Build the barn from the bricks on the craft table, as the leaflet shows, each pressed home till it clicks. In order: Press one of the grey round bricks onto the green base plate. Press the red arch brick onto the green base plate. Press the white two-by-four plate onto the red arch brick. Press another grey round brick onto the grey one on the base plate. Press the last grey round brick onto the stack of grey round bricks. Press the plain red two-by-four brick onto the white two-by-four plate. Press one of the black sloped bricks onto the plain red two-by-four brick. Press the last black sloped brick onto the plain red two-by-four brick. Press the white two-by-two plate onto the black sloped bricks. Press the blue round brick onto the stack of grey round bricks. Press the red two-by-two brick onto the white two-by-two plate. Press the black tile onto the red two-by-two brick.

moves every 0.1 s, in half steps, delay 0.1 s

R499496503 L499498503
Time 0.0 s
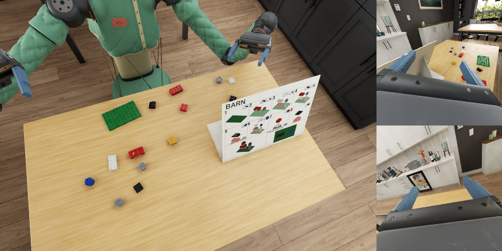C566 R402602299553507415415514449110e294695351 L557646381450507414419531550110e579752488

R499494503 L499494503
R499486503e504494499 L501488502e498490497
R499476503e504484499 L501476502e496480498
R499464503e504472499 L499464503e496468498
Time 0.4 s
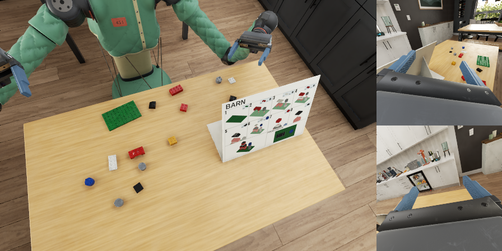C566 R402600299553507415415514449110e294692351 L558644380450507414419531550110e579750488

R501456504e503464498 L499458503e499462498
R499446503e507454496 L499448503e504454495
R499440503e509452492 L499442503e506448491
R499446503e508456495 L499446503e503452493
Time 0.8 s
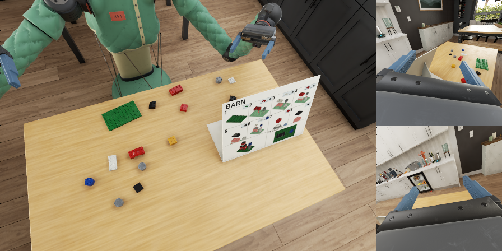C566 R402590299553507415415514449110e294683350 L557634381450507414419531550110e579740487

R499452503e506460498 L501452502e499456496
R499456503e504464499 L502456503e498460497
R499458503e504464499 L501456504e498460497
R502454503e506462498 L499454503e499458498
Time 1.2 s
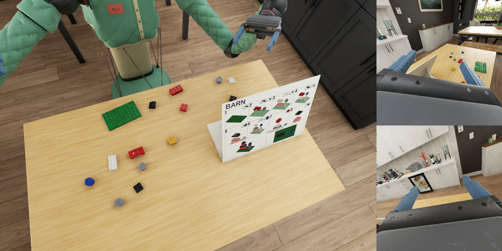C566 R402580299553507415415514449110e294674350 L558624381450507414419531550110e580731487

R501452504e506460498 L499452503e499456498
R499452503e504460499 L499454503e496456498
R499454503e503460501 L499454503e496458498
R499452503e504460499 L499452503e498456497
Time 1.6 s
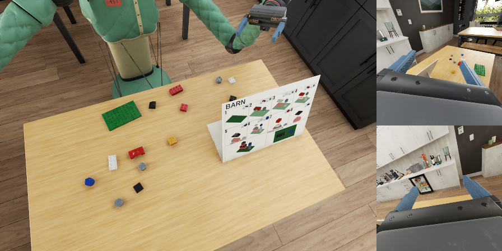C566 R402572299553507415415514449110e294665351 L557616381450507414419531550110e579722487

R499452503e506460498 L499452503e499456496
R499452503e507460496 L499452503e499456496
R499454503e506462498 L501456502e498458497
R501452504e506460498 L501452502e498456497
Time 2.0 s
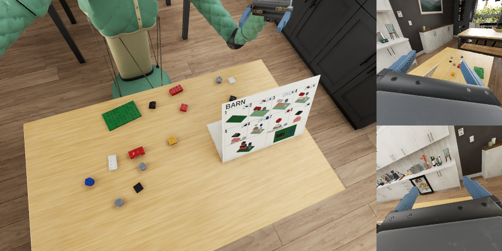C566 R402562299553507415415514449110e294655350 L557606381450507414419531550110e580713487

R501450504e505458497 L499452503e498456497
R499452503e505458497 L499452503e498456497
R499454503e506462498 L501454504e498458497
R499454503e506462498 L501454504e498458497
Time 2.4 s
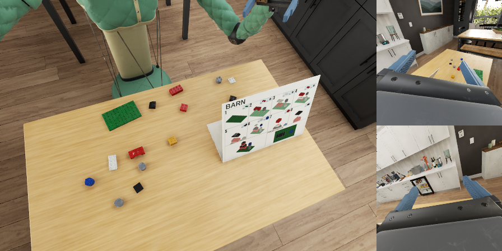C566 R402553299553507415415514449110e294646351 L558597381450507414419531550110e579703487

R499458503e503466501 L499460503e494462499
R499470503e502474503 L499470503e491470501
R501482504e504488502 L499482503e493484500
R499490503
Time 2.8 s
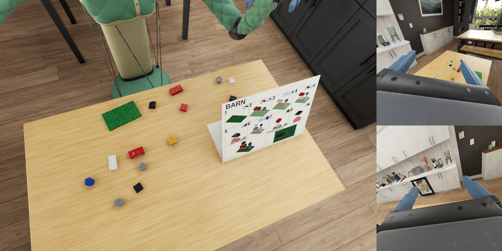C566 R402547299553507415415514449110e294640351 L557591381450507414419531550110e578697488

hold
hold
hold
hold
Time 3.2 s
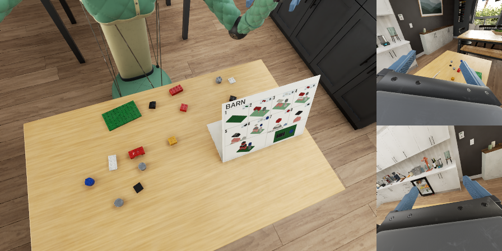C566 R402547299553507415415514449110e294640351 L557591380450507414419531550110e578697488

L506500498503498498500
L515506490508496497500
L530514476517494496500
L540522467526492495500
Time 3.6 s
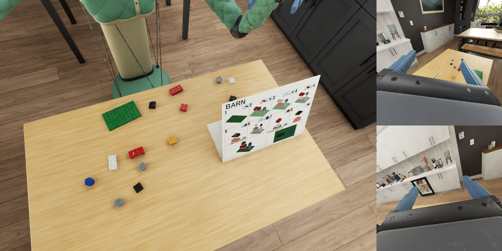C566 R402547299553507415415514449110e294640351 L561594377453516413418529550110e582694489

L546526461532490494500
L549530458533488493500e550436496
L552528459533486493500e546436489
L554528458536484493500e543434486
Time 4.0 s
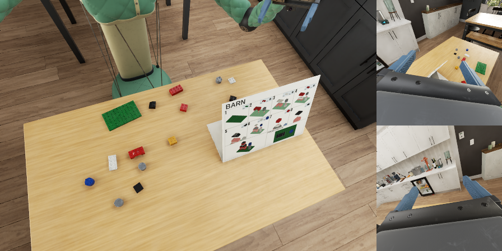C566 R402547299553507415415514449110e294640351 L570599368460535415416522549110e592681489

L552528459536484493500e540432481
L550528460534484494500
L550528460534484494500
L550526460536482496500
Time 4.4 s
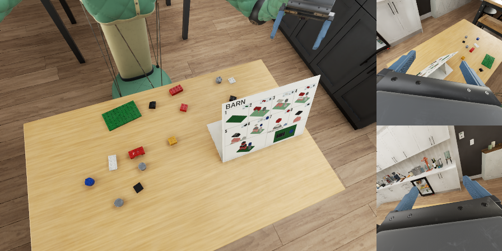C566 R402547299553507415415514449110e294640351 L581606359471557423411514544110e599668486

L550526460536482496500
L550526460536482496500e513452444
L551526462534482497500e507456438
L550526460534482497500e503458436
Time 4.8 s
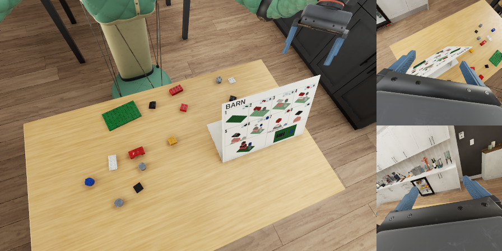C566 R402547299553507415415514449110e294640351 L593613349483578439406506534110e603657477

L552526459536480496500e507446438
L550526460536480496500e513430451
L551524462532480498500e519416464
L548520467528482499500e511428462
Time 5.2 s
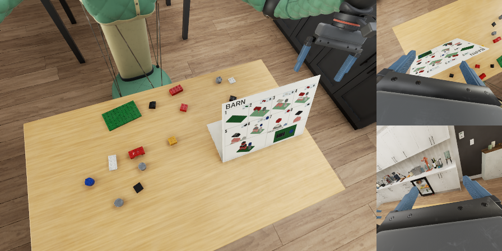C566 R402547299553507415415514449110e294640351 L602618341491589456403501523110e606643468

L537516476521488499500e501454461
L524510482513492498500e498468468
L512504490506496498500e501476483
L507500496e501482487
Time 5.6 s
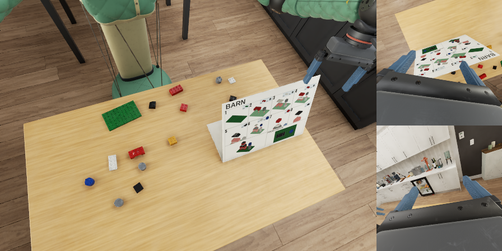C566 R402547299553507415415514449110e293640351 L608622337494594466401500517110e607634464

Le499492491
L499496503500500500500
hold
hold
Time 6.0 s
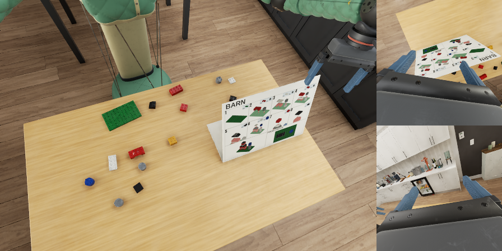C566 R402547299553507415415514449110e293639351 L608621336494594466401500517110e607633464

L499498503
hold
L499496506
L499494506
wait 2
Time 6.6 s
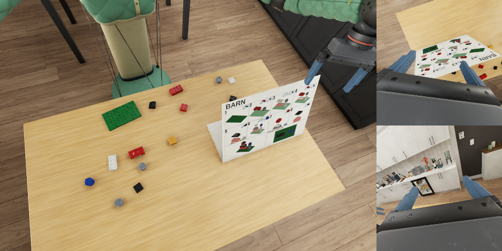C566 R402547299553507415415514449110e293640351 L608621337494594466401500517110e607633465

hold
L495502510500496500460
L491506523500490500460
L485514539497480499460
L478522550497472499460
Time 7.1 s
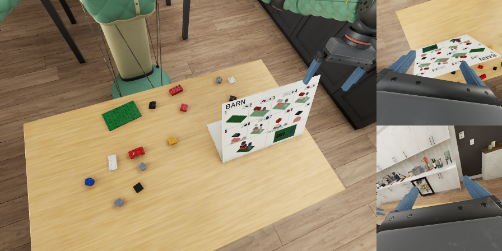C566 R402547299553507415415514449110e293639351 L608623339496594466401500512094e608634469

L472532559497464499471
L468536561498462501500
L466540561498460501500
L465540556497460499500
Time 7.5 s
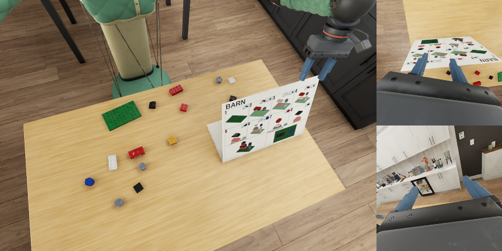C566 R402547299553507415415514449110e293640351 L602630351505593464401500487054e610639483

L464542555497460499500
L464542555498460501500
L461544554498460501500
L461544554497460499500
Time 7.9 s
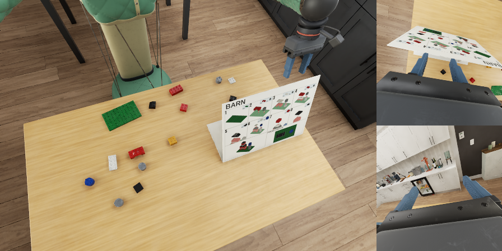C566 R402547299553507415415514449110e294640351 L595639362515593465409500459054e611642494

L460546552499462498500
L460546552499462498500
L459548551499460498500
L459548551499460498500
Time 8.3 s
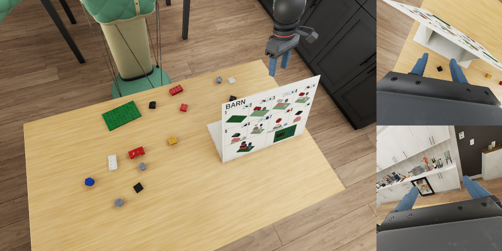C566 R402547299553507415415514449110e294640351 L587649373526592469424500435054e611644502

L456552550499460498500
L455552551499460498500e494518506
L452554551499460498500e498508504
L453552549499460498500e501496502
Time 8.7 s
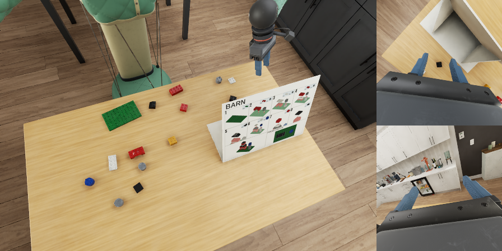C566 R402547299553507415415514449110e294640351 L577661384536591478448500414054e610647505

L451556546499460498500e501494494
L450560547499460498500e503488491
L448560548499462498500e505484485
L446564549502460499500e505490478
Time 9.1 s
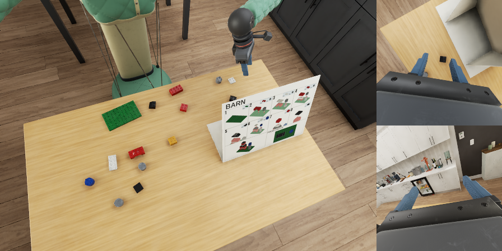C566 R402547299553507415415514449110e294640351 L567674394542590488474499403054e611644505

L442568547502460499500e503492467
L440572544502460499500e503492460
L439576545499462498500e497508462
L442576540499466498500e492522462
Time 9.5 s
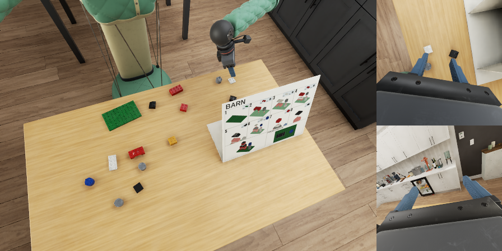C566 R402547299553507415415514449110e294640351 L557687402545589500499500400054e611642500

L452568533500474500500e493520467
L466552522500482500500e493518474
L483536514500490500500e492518484
L491524508500494500500
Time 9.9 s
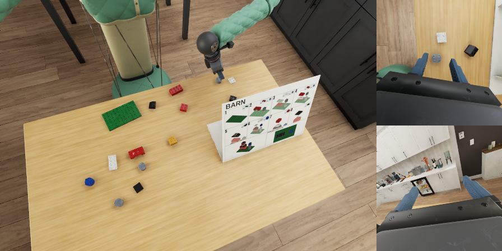C566 R402547299553507415415514449110e294640351 L548701408545589507516499401054e610646495

L498512504
L499504503
hold
hold
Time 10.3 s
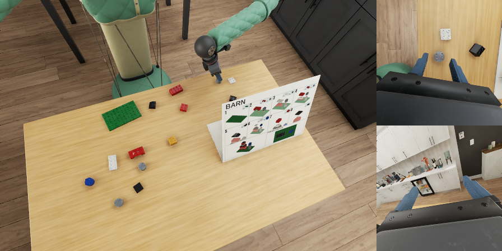C566 R402547299553507415415514449110e294640351 L548703409545589508518499402054e610647495

hold
hold
hold
L500498500
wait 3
L506512501
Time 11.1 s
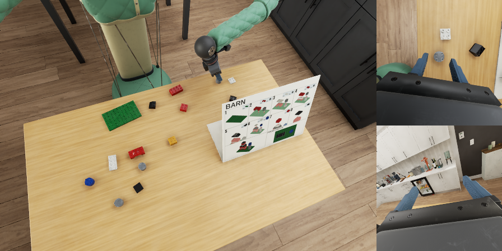C566 R402547299553507415415514449110e294640351 L548703408545589508518500402054e609647495

L509528499
L512538500
L511540502500500500490
L509528503
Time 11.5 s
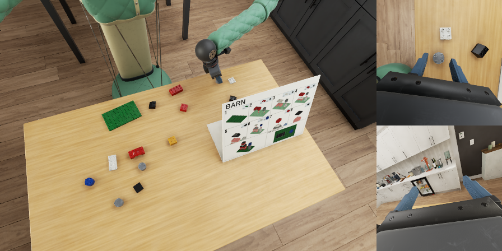C566 R402547299553507415415514449110e294640351 L550710408545589508518500402048e609649497

L504514502
hold
hold
L499498503500500500475
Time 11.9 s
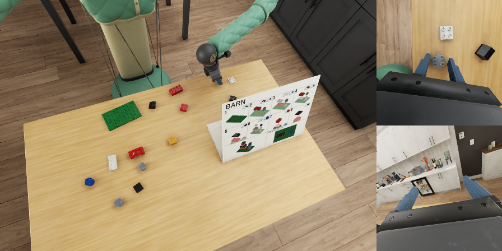C566 R402547299553507415415514449110e294640351 L550712408545589508518500402044e609650497

hold
hold
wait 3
L498486501
L492474498500504500500
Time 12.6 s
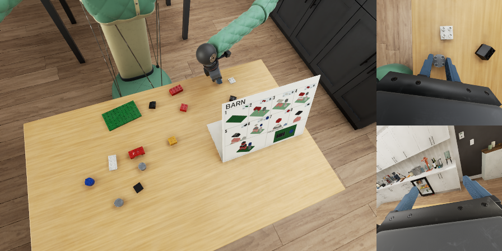C566 R402547299553507415415514449110e294640351 L550712408545589508518500402031e609649497

L469466485500514500500
L442466473500522500500e491512439
L423472462500530500500e489504414
L414478456500536500500e493478395
